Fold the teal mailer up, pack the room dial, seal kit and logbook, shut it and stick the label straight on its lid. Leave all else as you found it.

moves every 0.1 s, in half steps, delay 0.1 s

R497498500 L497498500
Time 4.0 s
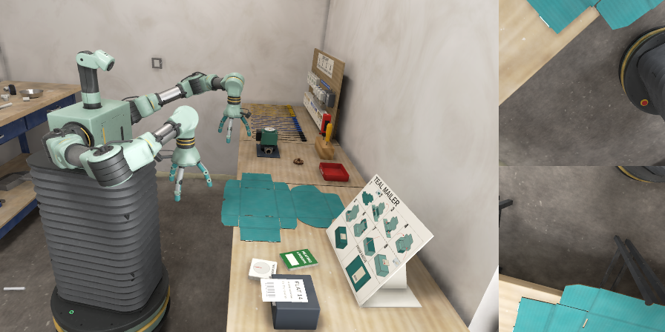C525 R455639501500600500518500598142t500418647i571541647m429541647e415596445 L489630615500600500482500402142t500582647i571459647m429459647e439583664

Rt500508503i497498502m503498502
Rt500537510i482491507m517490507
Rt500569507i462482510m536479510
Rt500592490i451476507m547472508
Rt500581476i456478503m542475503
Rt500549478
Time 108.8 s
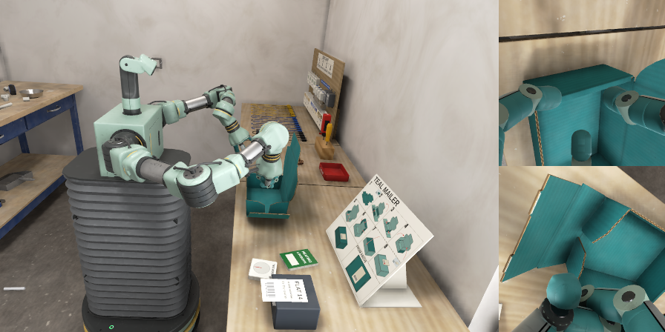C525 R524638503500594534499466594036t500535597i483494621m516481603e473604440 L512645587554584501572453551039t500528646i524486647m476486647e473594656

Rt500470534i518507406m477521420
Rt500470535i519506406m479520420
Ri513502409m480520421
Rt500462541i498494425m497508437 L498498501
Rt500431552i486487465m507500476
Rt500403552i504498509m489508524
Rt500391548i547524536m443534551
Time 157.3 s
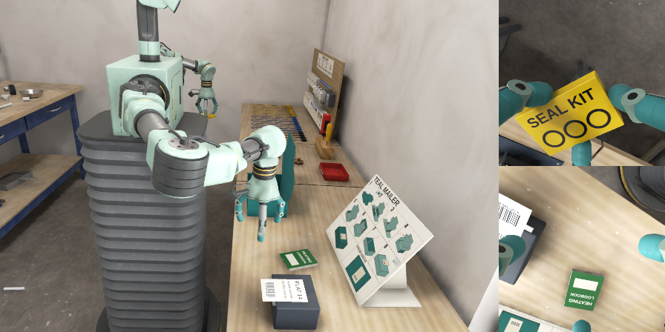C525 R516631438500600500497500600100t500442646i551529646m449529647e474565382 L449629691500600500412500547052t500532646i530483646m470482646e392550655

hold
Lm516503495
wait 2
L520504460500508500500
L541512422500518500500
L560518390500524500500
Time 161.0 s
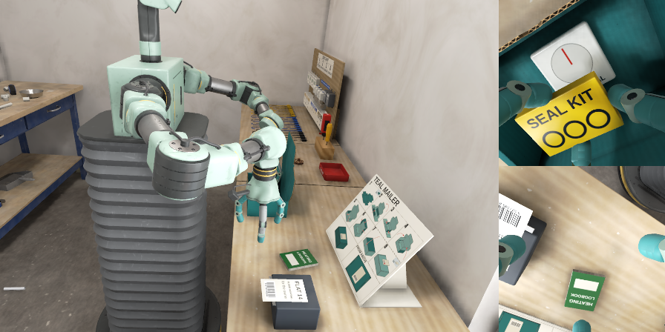C525 R516631438500600500497500600100t500442646i551529646m449529647e473565382 L528655554500600500498500600052t500532646i530482646m470482646e504581618

hold
R513506508500480500500t500497500i502501500m499501500 L498518504
R529516516500462500500 L496540505
R541524522500448500500 L496558508
R545524526500442500500i501501500 L498562507
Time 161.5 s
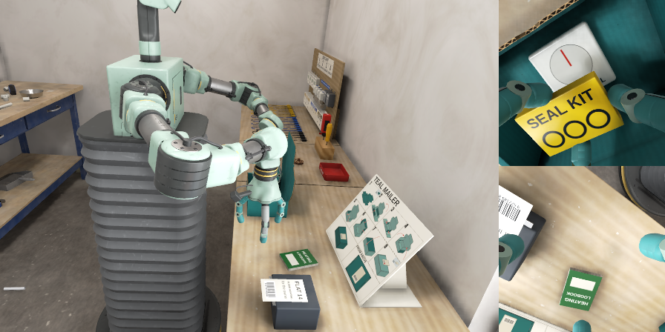C525 R518632438500600500488500599103t500440646i552529646m449530647e475565383 L528658554500600500498500600052t500532646i530482646m470482646e503583618

R545524526500442500500m499500500 L498558507
R544524525499442498500 L496550505
R544524522499442498500 L498540504
R544524522499442498500 L497530502t500498500i488503497m512503497
R544524525500440500500 L498516501t500499500i496501499m504501499
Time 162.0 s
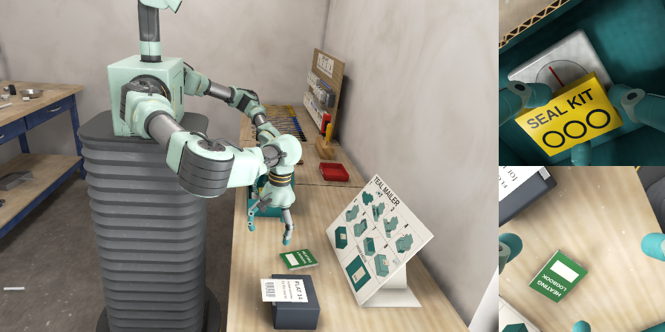C525 R528638443500600500448500586104t500440646i552530646m448530647e484567389 L527670555500600500498500600052t500532646i530482646m470482646e501590617

R544524525502442499500 Lt500501500i501500500m499500500
R544524525502442499500 L498488501t500502500i502499500m498499500
R544524522499442498500 L498472501t500504500i502498500m497498500
R545524524499442498500 L498450501t500504500i503498500m497498500
R545524524499442498500 L495432506t500496500i497502500m503502500
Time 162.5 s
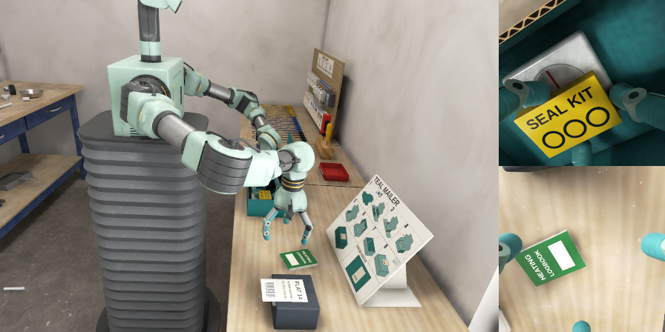C525 R537644448500600500417499556104t500440646i552530646m448530647e493568396 L528671555500600500498500600057t500534646i532481646m467481646e501591617

R544524525500442500500 L485426534t500496500i493505500m509505500e496446535
R542524523500442500500 L474426565i492505500e477442562
R542524523500440500500 L466430591t500496500i497502500m504502500
R544524525500440497500 L463432600t500499500
R544524525500442497500 L461432602t500496499i497502499m504502499
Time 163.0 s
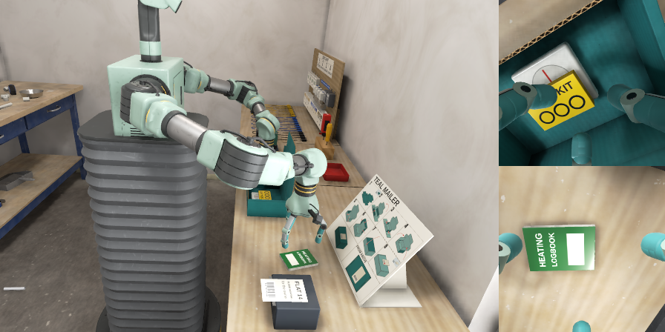C525 R547650453499600500401499517104t500440646i552530646m448530647e500570404 L525657563501600500498500600046t500532646i527485646m474485646e498580627

R542524523500442497500 L461432602t500499500i498501500m501501500
R541524522500444500500 L460430600t500497499i496502499m504502499
R539522518500448500500 L462430599t500493498i492505497m508505497
R525514514500466500500 L462432599501498502500t500499500i499500500m501501500
L464436595t500497500i496502499m505503499
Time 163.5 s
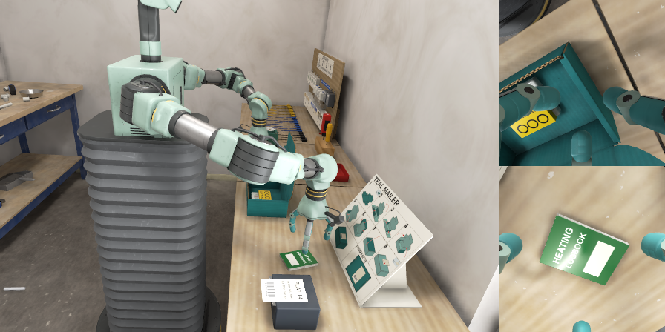C525 R557656458500600500403500475104t500440646i552530646m448530647e507572414 L517642585501600500498500600037t500527645i523486645m477487645e482570645

L467442582t500504502i504498502m495497502
L474452565
L482470539i504498502
L492484519
Lt500501500
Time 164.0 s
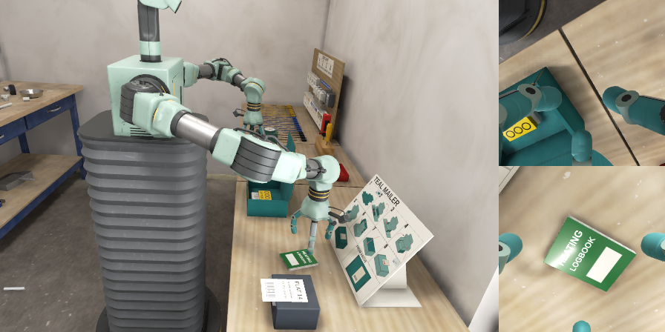C525 R558656459500600500405500468104t500440646i552530646m448530647e508572415 L511632601500600500497500600040t500528647i524486646m476486646e466563655

R499498498500498500500
hold
hold
hold
R488524507
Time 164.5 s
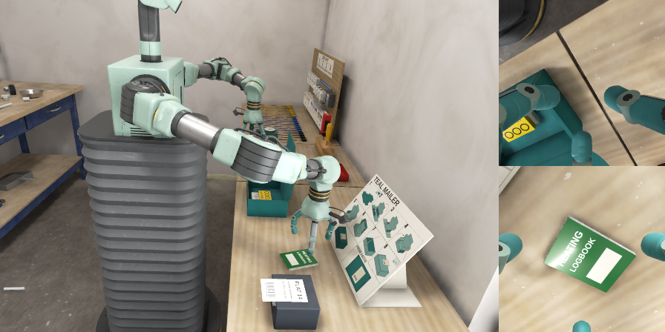C525 R559657459500600500405500467104t500440646i552530646m448530647e508572415 L511631602500600500497500600042t500529647i525486647m475486646e465562655

R478550514
R472570519
R475572516e503540520
R480570510e500542520
R486564505e501540522
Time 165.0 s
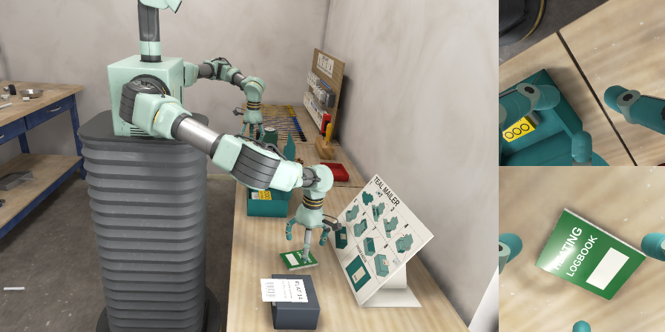C525 R555666461500600500406500467104t500440646i552530646m448530647e508578417 L511631602500600500497500600042t500529647i525486647m475486646e466562655

R492552503
R496538501t500505500i496498500m504498500
R496522498t500513500i489494500m510494500
R499510498m510494500
Ri490494500m510494500
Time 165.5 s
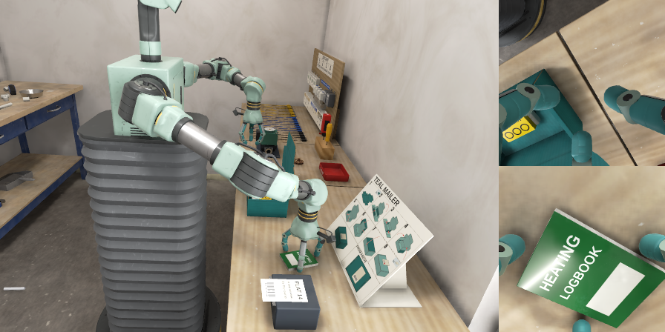C525 R554677462500600500405500467097t500444646i549528646m451528647e508584420 L511631602500600500497500600042t500529647i525486647m475486646e466562655

Rt500504500i496497500m504498500
Rt500492500i499499500m501500500
Rt500496501i494497500m506497500
Rt500502500i488493499m512493499
Rt500509500i484491498m516491498
